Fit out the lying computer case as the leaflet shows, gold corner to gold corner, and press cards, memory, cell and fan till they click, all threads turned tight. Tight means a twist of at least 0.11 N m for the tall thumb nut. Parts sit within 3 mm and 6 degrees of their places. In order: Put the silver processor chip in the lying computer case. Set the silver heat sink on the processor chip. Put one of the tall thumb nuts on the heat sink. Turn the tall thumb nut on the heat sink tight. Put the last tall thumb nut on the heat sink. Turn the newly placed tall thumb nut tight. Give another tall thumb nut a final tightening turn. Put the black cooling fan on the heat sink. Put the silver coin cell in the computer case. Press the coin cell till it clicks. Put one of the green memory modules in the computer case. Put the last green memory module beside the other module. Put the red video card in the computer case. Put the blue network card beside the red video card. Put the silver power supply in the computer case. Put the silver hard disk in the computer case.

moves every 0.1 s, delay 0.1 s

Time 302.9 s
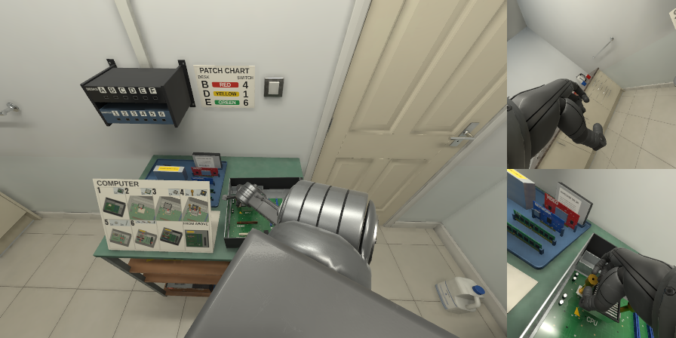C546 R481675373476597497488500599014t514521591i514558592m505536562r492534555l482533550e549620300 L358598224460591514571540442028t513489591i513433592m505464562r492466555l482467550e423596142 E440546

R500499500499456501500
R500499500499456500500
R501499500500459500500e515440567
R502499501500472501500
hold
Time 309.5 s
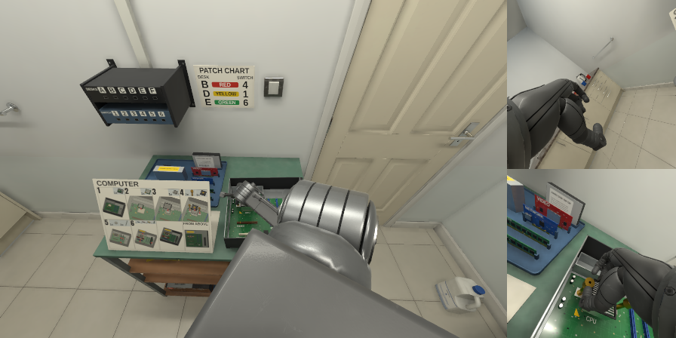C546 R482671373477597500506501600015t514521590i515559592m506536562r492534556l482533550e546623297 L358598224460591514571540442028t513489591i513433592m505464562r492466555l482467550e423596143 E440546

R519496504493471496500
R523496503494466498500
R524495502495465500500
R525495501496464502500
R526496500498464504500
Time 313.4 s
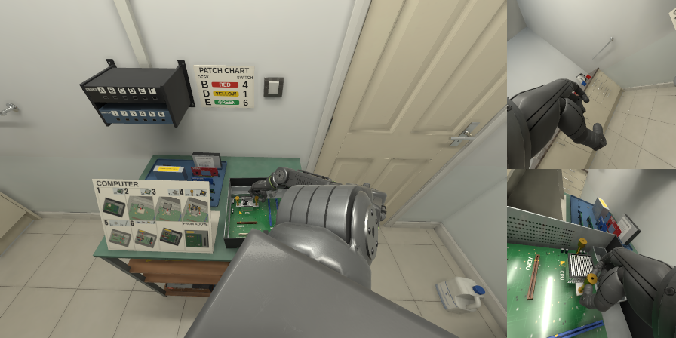C546 R502675373487597480417500556006t515525589i515551591m506536561r492534554l482533549e567600317 L358598224460591513571540442028t513489591i513433592m505464562r492466555l482467550e423596142 E440546

Rt502517492i504484489m500500497l500500498
Rt502519491i504481488m500500497r500500498l500500498
Rt503520489i505480486r500500498
Ri505479486m500500497r500500498l500500498
Rt503520488i505479485r500500498
Rt503522487i505478484m500500497r500500498l500501498
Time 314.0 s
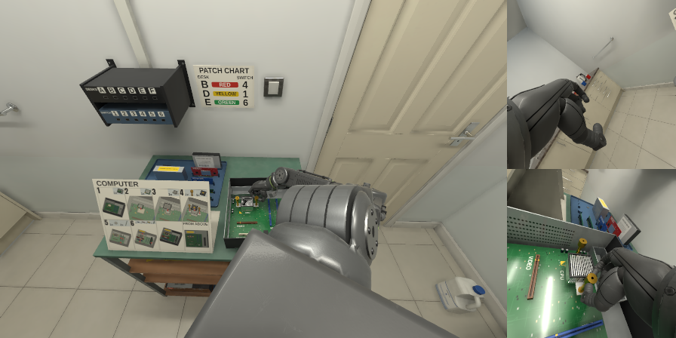C546 R502675373487597480417500556005t514526590i515551592m506536556r492534551l482533546e567600317 L358598224460591514571540442028t513489591i513433592m505464562r492466555l482467550e423596142 E440546

Rt503524485i506476481r500500498
R500500499500501500500t503524484m500501498r500501498l500501498
R500500499500508500500i506476480
R501500499500516500500m500501499l500501499
R501500499500522500500
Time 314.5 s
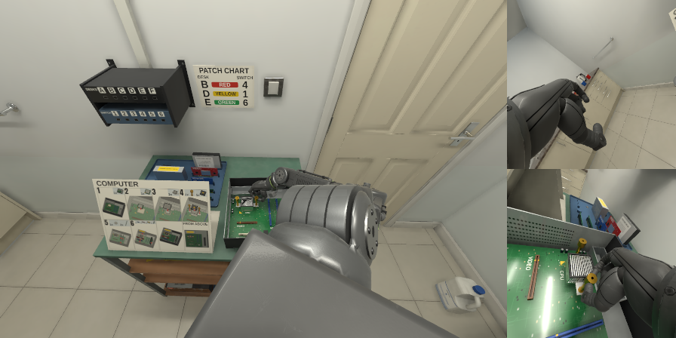C546 R502675373486597481420500560006t514526590i515552592m506537553r492534548l482535543e568599316 L357598224460591514571540442028t513489591i513433592m505464562r492466555l482467550e423596142 E440546

R501500499500524501500r499501499
R500500499500524501500
R500500499500524501500
R500500499501524500500
R500500499501525500500
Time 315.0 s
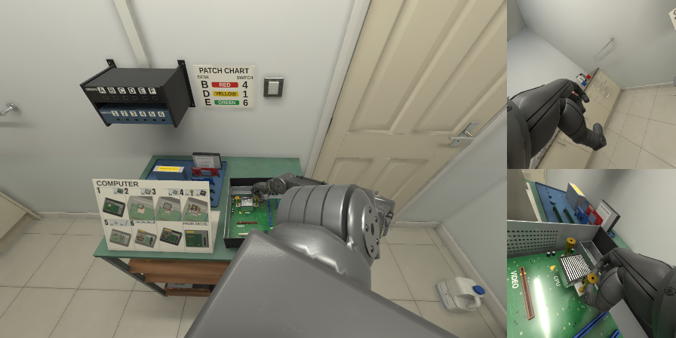C546 R502675373479597486445500584006t513527590i515552592m506538553r491535547l482535543e569604308 L357597224460591514571540442028t513489591i513433592m505464562r492466555l482467550e423596143 E440546

R500500499501525500500
R500500500500525500500
R500500500500525500500
R500500500500525500500
R500500500500525500500
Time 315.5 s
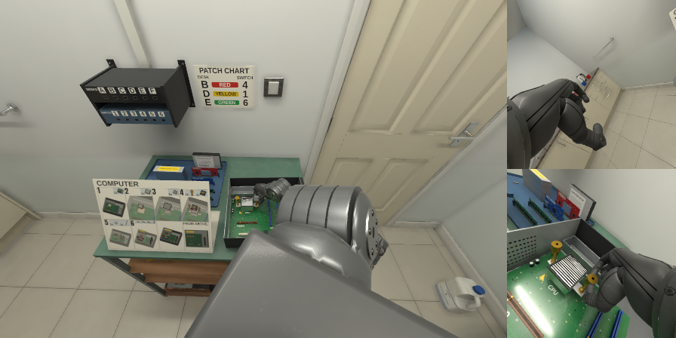C546 R502675373476597495479500598005t511527590i515552592m506538553r491535547l482535543e560617292 L358598224460591514571540442028t513489591i513433592m505464562r492466555l482467550e423596143 E440546

R500500500500524500500
R500500500500517500500t509523485r500501500
hold
hold
hold
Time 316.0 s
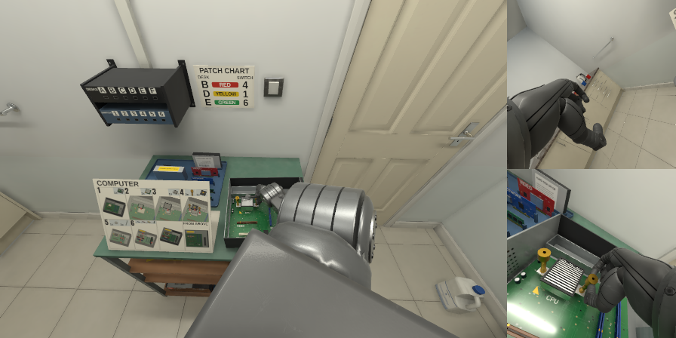C546 R502675373476597501504500600005t510527590i516552592m506538553r491536547l482535543e551623286 L358598224460591514571540442028t513489591i513433592m505464562r492466555l482467550e423596143 E440546

hold
Rt507519490i504480486
Rt502507497i501492496
Rt500499500i500501500
Rt500498500
Rt500498500i500503500
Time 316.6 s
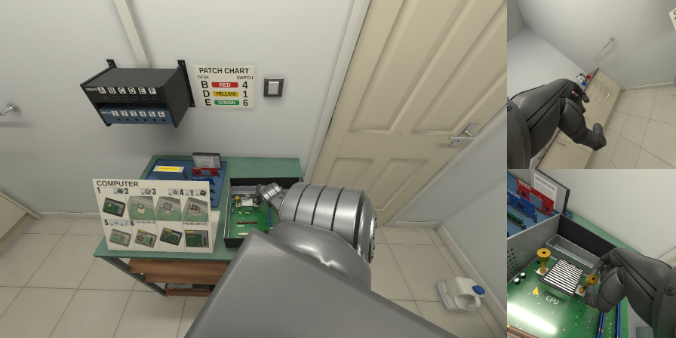C546 R502675373476597501505500600007t510526590i515552593m506538553r491536547l482535543e551623286 L358598224460591514571540442028t513489591i513433592m505464562r492466555l482467550e423596143 E440546

Rt500498500i500503500
Rt500494501i499506500m500500501r500499501l500499501
Rt502494501m500499505r500499504l500500502
Rt503497500i499503499m500498506r500499503l500499503
Rt503500500m500499506r500498503l501497503
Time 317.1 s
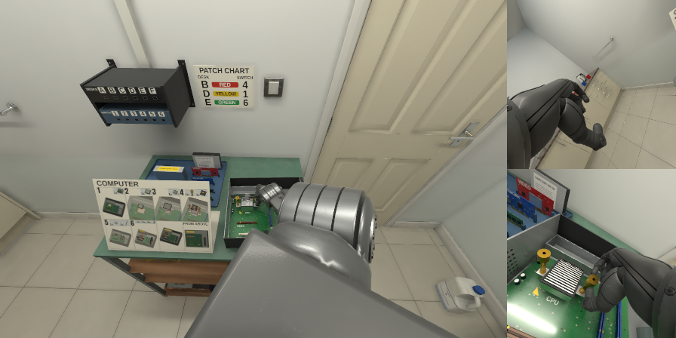C546 R502675373476597501505500600016t511519591i515559593m506537556r491535550l481535544e551623285 L358598224460591514571540442028t513489591i513433592m505464562r492466555l482467550e423596143 E440546

Ri500500499m500500505r500499504l501498504
Rt501501500
Rr500501503l500500502
Rr500500502l500500501
Rl500500501
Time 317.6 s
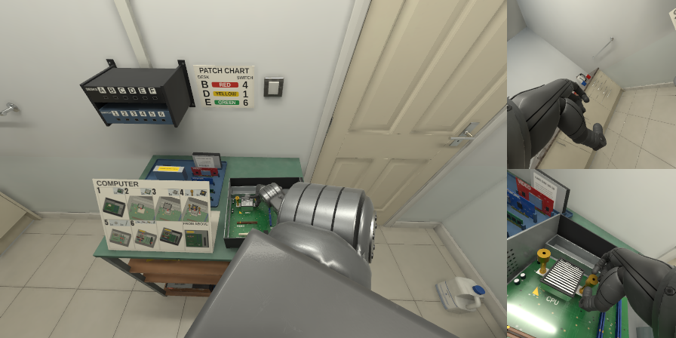C546 R502675373476597501505500600015t514520591i514559591m506536562r492534555l482533550e551623285 L358598224460591514571540442028t513489591i513433592m505464562r492466555l482467550e423596143 E440546

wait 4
R501500500
hold
hold
hold
R501499500500486500500
R501499501500472500500
R502500501500461500500
R502500501500457501500
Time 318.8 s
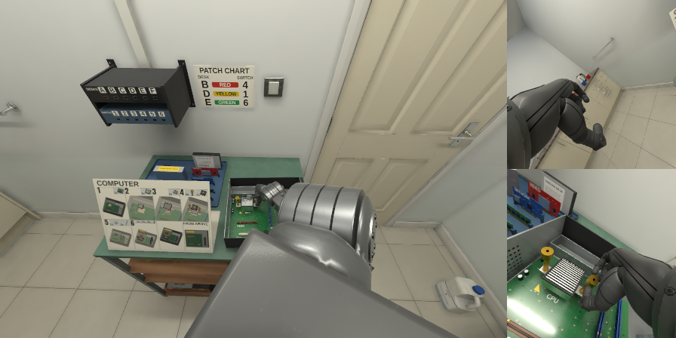C546 R502675374477597497485500599015t514520591i514559591m506536562r491534555l482533550e560616294 L358598224460591514571540442028t513489591i513433592m505464562r492466555l482467550e423596143 E440546

R502500500500456501500
R501499500500457501500
R502500501500458500500e507453559
R502499502500461499500m499500501
R501498501500472500500
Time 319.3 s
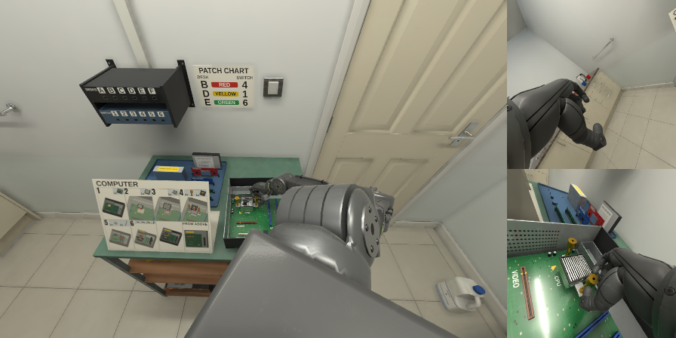C546 R502675373483597483429500570015t514520591i514559591m506536562r492534555l482533550e569596318 L357597224460591514571540442028t513489591i513433592m505464562r492466555l482467550e423596142 E440546

R500497500500485501500
hold
hold
hold
Rt501503500i500497500
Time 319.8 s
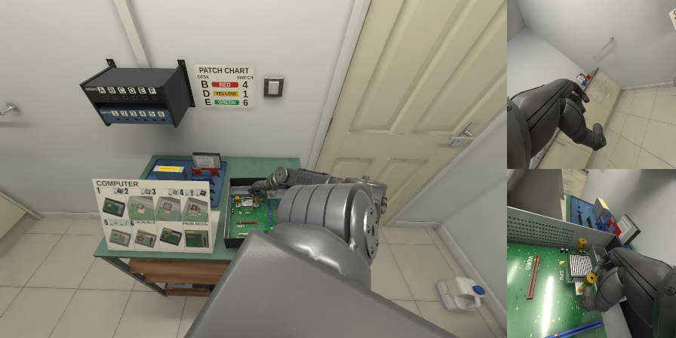C546 R502675374486597480417500556015t514520591i514559591m505536562r492534555l482533550e568596320 L358597224460591514571540442028t513489591i513433592m505464562r492466555l482467550e423596142 E440546

Rt501505500i500495500
hold
Ri500495500
Rt500497500i501495500
Ri501495500
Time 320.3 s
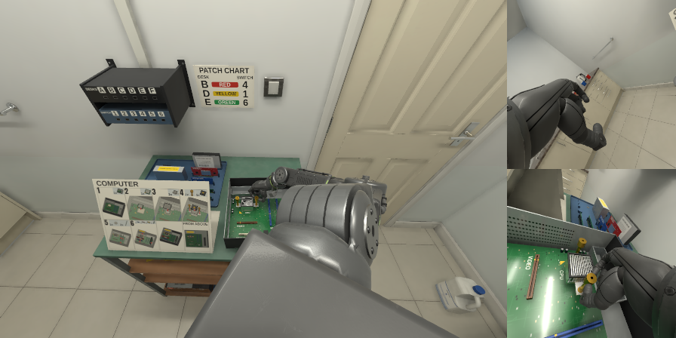C546 R502675373486597480417500556008t515524591i515553592m505536562r492534555l482533550e568596320 L358597224460591514571540442028t513489591i513433592m505464562r492466555l482467550e423596142 E440546

Rt500503498i501496498
Rt501515494i502487492m501500498r500500498l501501499
Rt502523488i504480485m501500497l501500498
R501499498t503524486i505479483r500500497l501500498
Rt504524485i506477482m500500497l500500498
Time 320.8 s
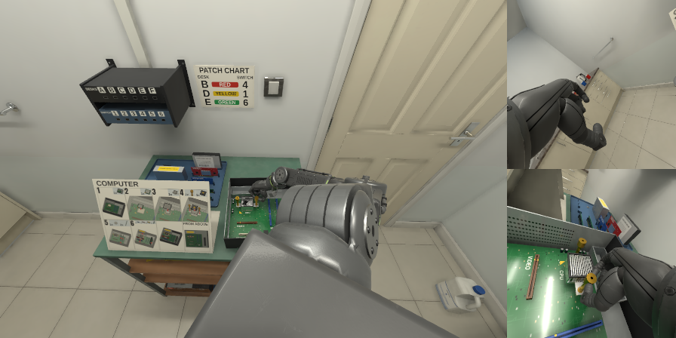C546 R502675373487597480417500556005t515526590i515551591m506536560r492534554l482533548e568596320 L358597224460591513571540442028t513489591i513433592m505464562r492466555l482467550e423596142 E440546

Rt504525485r500500498l500500498
Rm500500497r500500498l500500498
Rt503524484i506476481r500500498
Rm500500497r500500498l500501498
hold
R500500499500501500500r500501498l500501498
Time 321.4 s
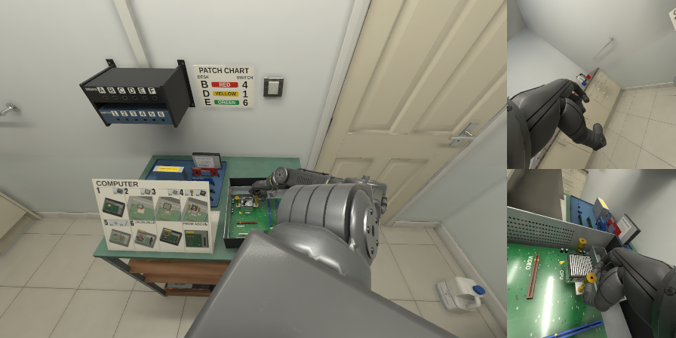C546 R502675373486597480417500556005t514527590i515551592m506536555r492533550l482534544e568596320 L357597224460591513571540442028t513489591i513433592m505464562r492466555l482467550e423596142 E440546

R500500499500508500500m500501499
R501500499500516500500
R501500498501522500500
R501500498500524500500m500501499r500501499l500501499
R500500499500524501500
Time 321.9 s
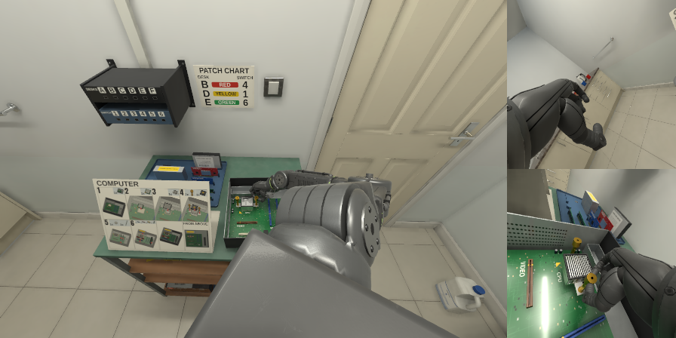C546 R503675374483597483431500573005t512527590i515552592m506537553r492535548l482535543e571594320 L358598224460591514571540442028t513489591i513433592m505464562r492466555l482467550e423596143 E440546

R500500499500524501500
R500500500501525501500
R500500500501526500500t508523484r500501499
R500500500501526500500
R500500500500526500500
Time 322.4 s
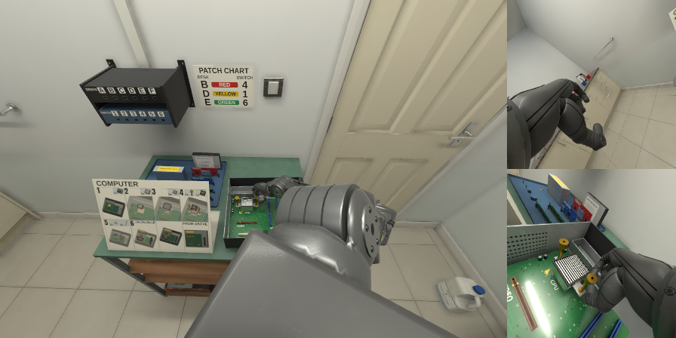C546 R502675373478597491461500592005t511527590i515551592m506538553r492536547l482535542e568607304 L357597224460591514571540442028t513489591i513433592m505464562r492466555l482467550e423596143 E440546

R500500500500525500500
R499500500500525500500
R499500500501525500500
R499500500501524500500
R499500500501518500500
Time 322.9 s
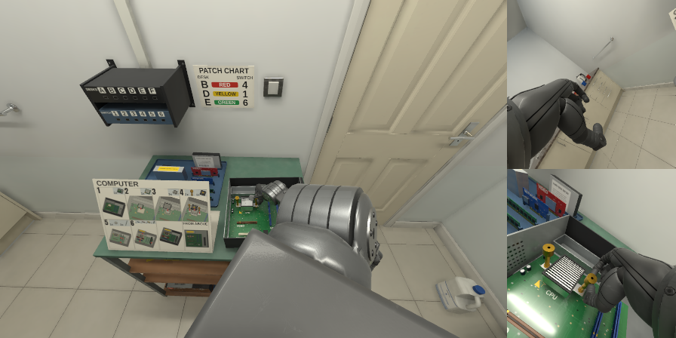C546 R502675374476597499497500600005t511527590i515551592m506538553r492536547l482535542e557619290 L357597224460591514571540442028t513489591i513433592m505464562r492466555l482467550e423596143 E440546

hold
hold
Rt510524484
hold
R500500500500500500500
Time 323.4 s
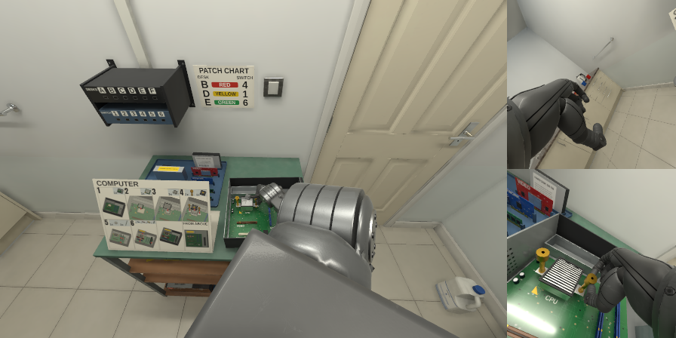C546 R502675373476597501505500600005t510527590i515552592m506538553r492536547l482535542e553621287 L357597224460591514571540442028t513489591i513433592m505464562r492466555l482467550e423596143 E440546

hold
R500500500
hold
Rt509521488i505478484
Rt504510496i502489495
Rt500499500i500501500
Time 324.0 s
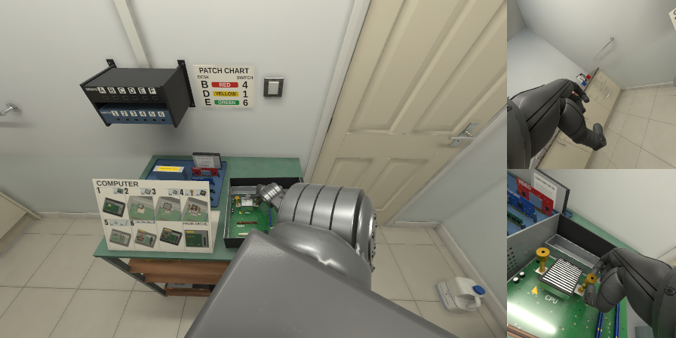C546 R503675373476597501504500600005t511527590i515551593m506538553r492536547l482535542e554621287 L357597224460591514571540442028t513489591i513433592m505464562r492466555l482467550e423596143 E440546

hold
Rt500498500i499502500
Rt500497500i499502500
Rt500495500i499505499
Rt502494500i499506499m500499504r500499501l500499501
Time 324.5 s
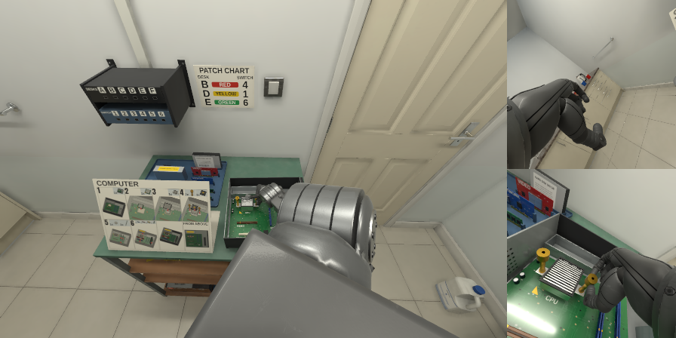C546 R503675373476597501505500600010t510524590i515554593m506538553r492536547l482535542e554621287 L358598224460591514571540442028t513489591i513433592m505464562r492466555l482467550e423596143 E440546

Rt503497500i499504499m500498506r500498505l500498504
Ri500501500m500499506r500499504l501497504
Rt502501501m500500505r500499506l501499505
Rm500500504
Rr500500504
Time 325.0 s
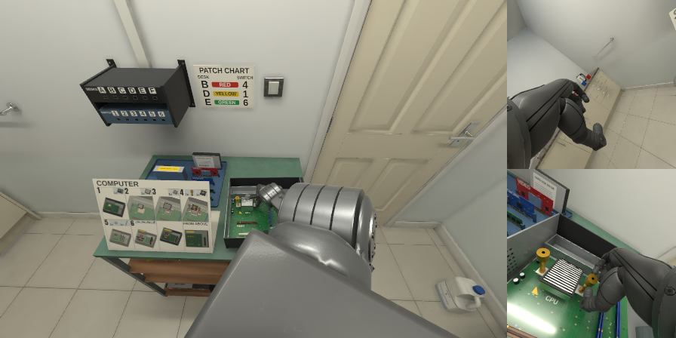C546 R503675373476597501505500600015t513520590i514558592m506536560r492534553l482533548e554621287 L358597224460591514571540442028t513489591i513433592m505464562r492466555l482467550e423596143 E440546

Rl500500502
hold
hold
R501500501500487500500
R500500501500473500500
R501500502500463500500
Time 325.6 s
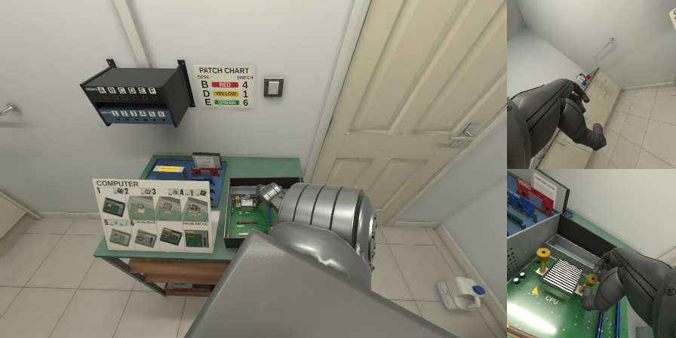C546 R502675374476597500497500600014t514521591i514558592m506536562r492534556l482533550e558618291 L358598224460591514571540442028t513489591i513433592m505464562r492466555l482467550e423596143 E440546

R501500501500459501500
R501500500500459501500
R501499500499459501500e522432575
R502499501499461500500e506446563
R502499502500463499500
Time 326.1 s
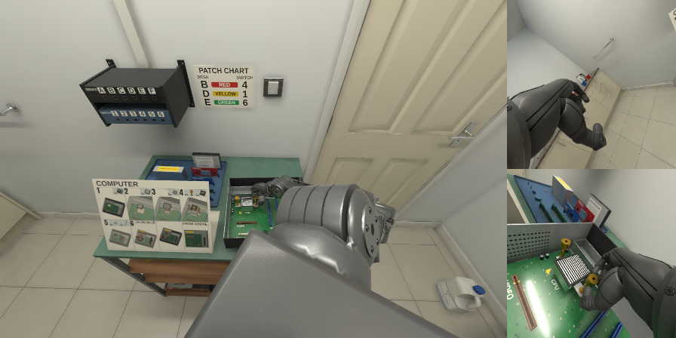C546 R502675373480597486441500581014t514521591i514558592m506536561r492534556l482533550e570595318 L357597224460591514571540442028t513489591i513433592m505464562r492466555l482467550e422596142 E440546

R501498502501473500500
hold
hold
hold
hold
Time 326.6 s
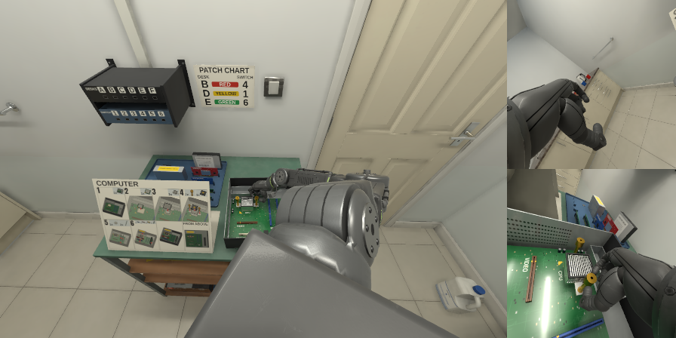C546 R503675373486597481420500560014t514521591i514558592m506536562r492534556l482533550e569593322 L358597224460591514571540442028t513489591i513433592m505464562r492466555l482467550e423596142 E440546

Rt501502500i500497500
Rt501505500i500495500
Ri501495500
Ri500495500
Rt500497500i501495500
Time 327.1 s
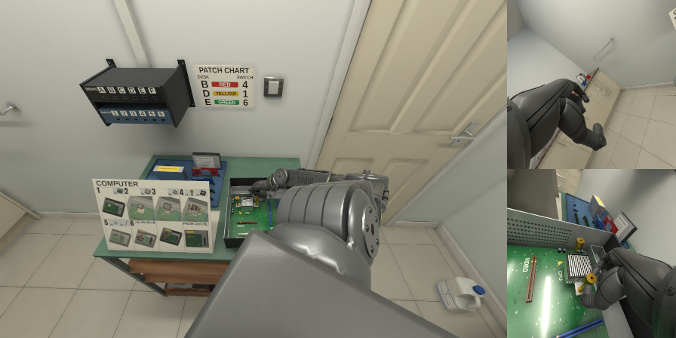C546 R502675373486597481420500560008t515524591i515553592m506536562r492534556l482533550e569593322 L358597224460591513571540442028t513489591i513433592m505464562r492466555l482467550e423596142 E440546

Rt500497499i500499499
Rt501508496i502491495m500500499r500500499l500500499
Rt502519490i504483488m500500498r500500497l500500498
Rt503525486i505478483m500500497l501500498
Rm500500497l501500498
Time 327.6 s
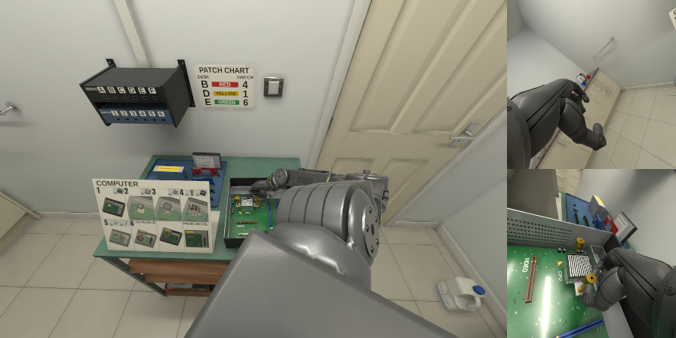C546 R502675373486597481420500560006t515525590i515551591m506536561r492534554l482533549e569593321 L358597224460591513571540442028t513489591i513433592m505464562r492466555l482467550e423596142 E440546

Rt504525485i506476482m500500497r500500498l501500498
Ri506476481m500500497r500500498l500500498
Rt503524484r500500498l500500498
R500500499m500500497r500500498l500500498
hold
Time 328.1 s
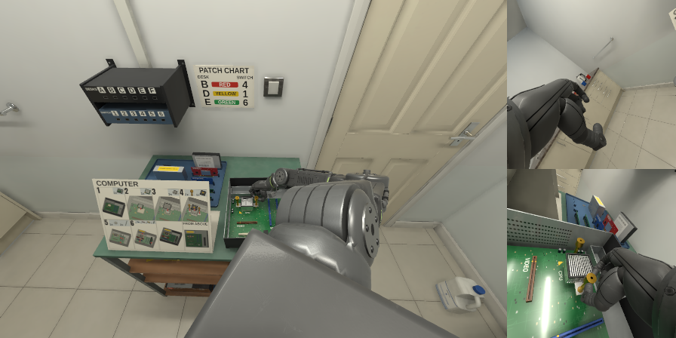C546 R502675374486597481420500560005t514526591i515551592m506536556r492534550l482533545e569593322 L358597224460591514571540442028t513489591i513433592m505464562r492466555l482467550e423596142 E440546

Rm500500498r499500498l500501498
hold
R501500499500507500500
R501500499500515500500m500501499r500501499l500501499
R501500499500522500500
R500500498500523501500
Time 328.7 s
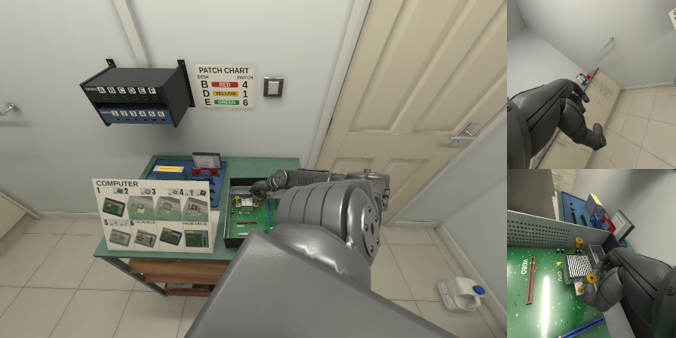C546 R503675374484597483427500568005t513527590i515551592m506537553r491534548l482534543e570590323 L358597224460591514571540442028t513489591i513433592m505464562r492466555l482467550e423596143 E440546

R500500499500524501500
R500500499500524501500r500501499
R500500500500525500500
R500500500500525500500
R500501500500526500500
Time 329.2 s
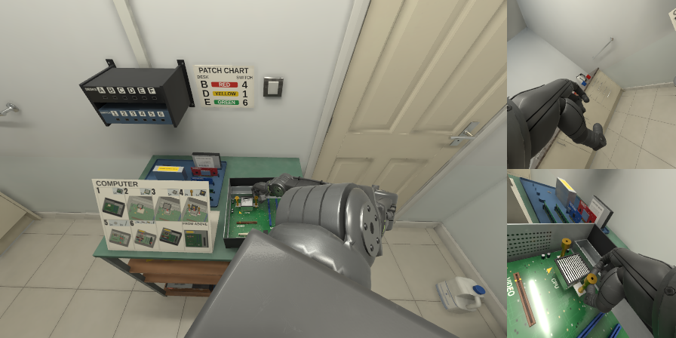C546 R502674373479597489455500589005t510527590i515551592m506537553r492536547l482535543e570603308 L357597224460591514571540442028t513489591i513433592m505464562r492466555l482467550e422596143 E440546

R500501500501526500500
R500501500501525500500t510524484i506476479
R500501500500524500500
R500501500500518500500
hold
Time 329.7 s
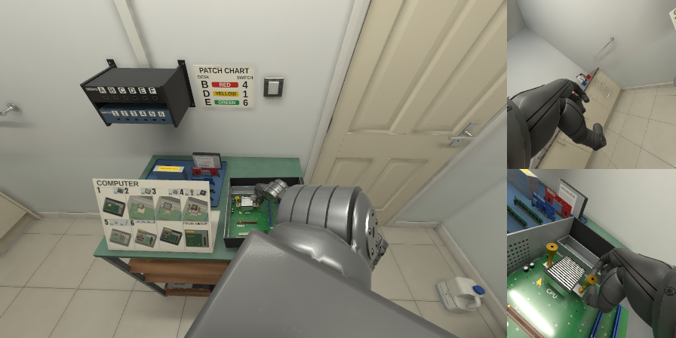C546 R502674374476597497489500599005t508527590i515551593m506537553r492536547l482535543e560616293 L358597224460591514571540442028t513489591i513433592m505464562r492466555l482467550e423596143 E440546

hold
hold
Rt513524484
R501500500500500500500
hold
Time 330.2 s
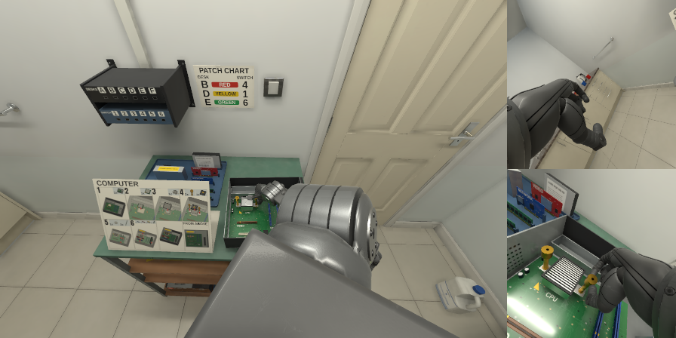C546 R502674374476597499494500600005t508527590i515551593m506537553r492536547l482535543e559617292 L357597224460591514571540442028t513489591i513433592m505464562r492466555l482467550e423596143 E440546

hold
R500500500
R501500500500500500500
hold
hold
hold
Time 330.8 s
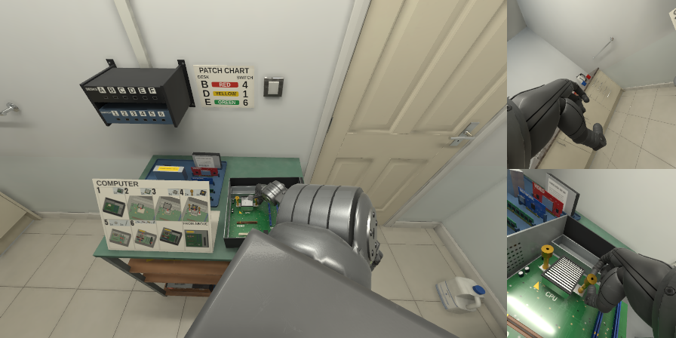C546 R503674373476597498493500600005t509527590i516551593m506537553r492536547l482535543e560617292 L358597224460591514571540442028t513489591i513433592m505464562r492466555l482467550e423596143 E440546

hold
Rt507514493i502486491
Rt499500500i500499500
Rt499499500i499501500
Rt499498500i499502500
Rt500497500i499503500
R500499499t500497500i499503500
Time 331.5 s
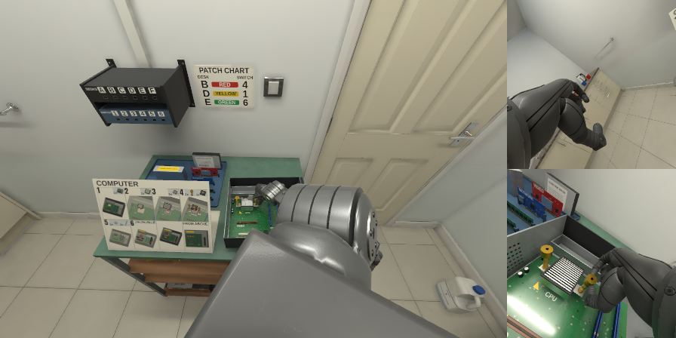C546 R503674373476597498493500600007t509525590i516553593m506537553r492536547l482535543e560617292 L358597224460591514571540442028t513489591i513433592m505464562r492466555l482467550e423596143 E440546

Rt502494500i499506499m500499503r500500502l500500502
Rt504497500m500499506r500499503l500499502
Ri499503499m500499506r500498504l500498505
Rt503500500m500500505r500499505l500500503
Rm500501504l500500502
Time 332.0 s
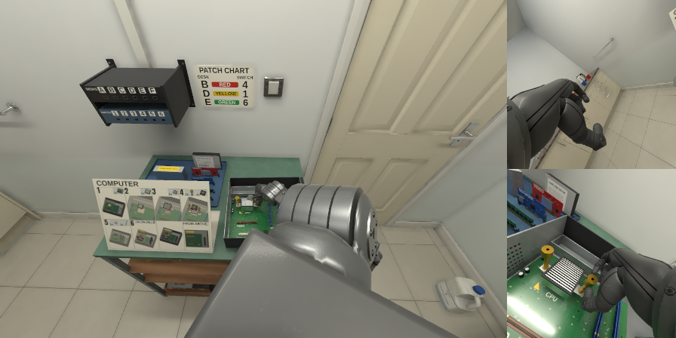C546 R502674373476597499493500600015t512520590i514559592m506536559r492534551l482533546e560617292 L358597224460591514571540442028t513489591i513433592m505464562r492466555l482467550e423596143 E440546

Rr500500503l500500501
Rt501500500l500500501
Rr500500502l500500501
Rr500500501l501499502
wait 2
R501498500
R501496501500501500500
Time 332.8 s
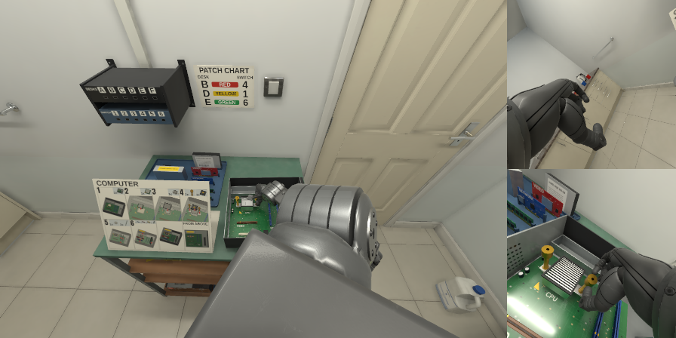C546 R502674373476597499493500600015t514520590i514559592m506537562r492534556l482532550e560617292 L358597224460591514571540442028t513489591i513433592m505464562r492466555l482467550e423596143 E440546

R500492501
R501488501500500501500
R505482506499497505500
R510477513497492510500
R517475524495487515500
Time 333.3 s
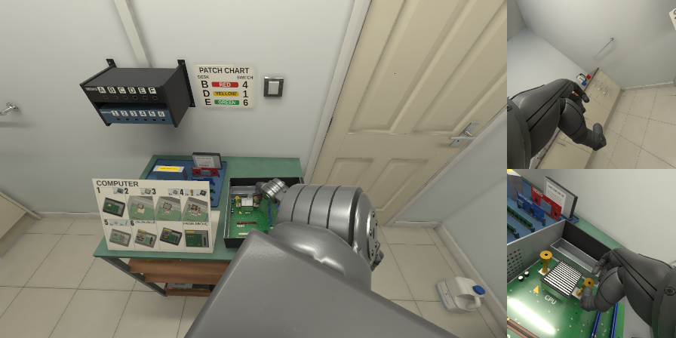C546 R503670375474596498492500600015t514520590i514559592m506537562r492534556l482532550e564614295 L358597224460591514571540442028t513489591i513433592m505464562r492466555l482467550e423596143 E440546

R523474534494484518500e535450549
R530472542494486514500e523455547
R534468544495490507500
R530468533496498494500
R522471517497505481500
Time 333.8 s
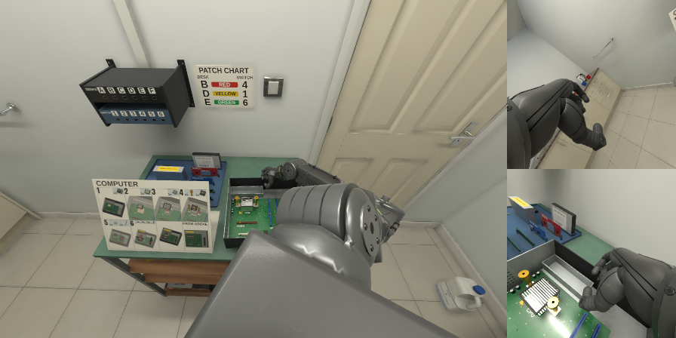C546 R513658389459590483473506596015t514520590i514559592m506537562r492534556l482532550e573596312 L357597224460591514571540442028t513489591i513433592m505464562r492466555l482467550e422596142 E440546

R514475503500511472500
R509479496503514469500
R505482493505515472500
R503485492506514476500
R501489494505510484500
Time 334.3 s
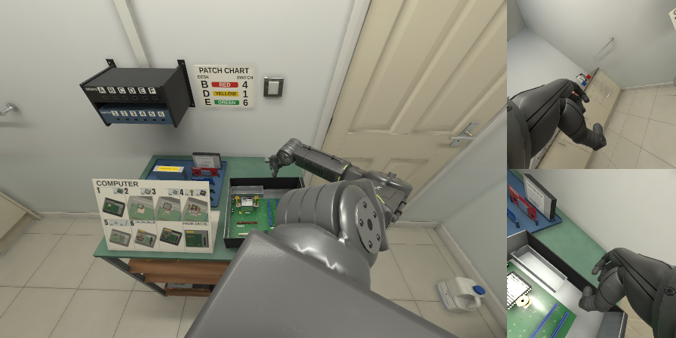C546 R520649391493599488493512599015t514520590i514559592m506537562r492534556l482532550e575589319 L358597224460591514571540442028t513489591i513433592m505464562r492466555l482467550e423596143 E440546

hold
R501498498
hold
hold
hold
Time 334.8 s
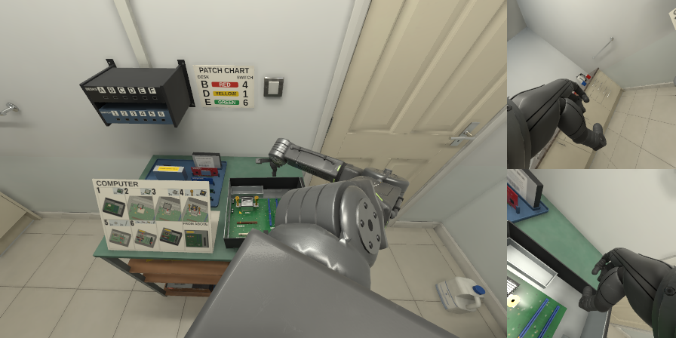C546 R520647390503600492500508600015t514520590i514559592m506537562r492534556l482532550e574589319 L358597224460591514571540442028t513489591i513433592m505464562r492466555l482467550e423596142 E440546

hold
hold
R500499498
hold
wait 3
Rt500499502i500502503m499499502
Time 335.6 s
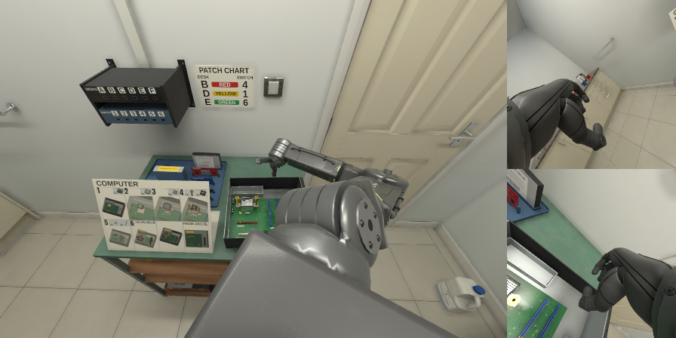C546 R520647390503600491500509600015t514520590i514559592m506537562r492534556l482532550e574589319 L358597224460591514571540442028t513489591i513433592m505464562r492466555l482467550e423596142 E440546

Rt500492509i500510510m499502515
Rt501481514i502521513m498518534
Rt501474510i504524508m500538537
Rt499479504i505518502m501545526
Rt498488500i504508500m502533508
